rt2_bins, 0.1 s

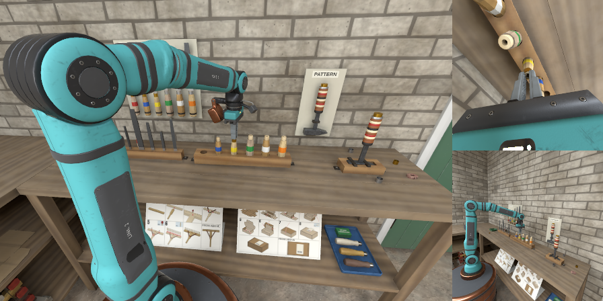R 446 -413 133, 0 0 -100, -78 63 -1, 9. Camera -296 -140 507, 83 -26 -49, -31 -95 -1

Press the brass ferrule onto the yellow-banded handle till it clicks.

0 128 128 133 128 128 128 234
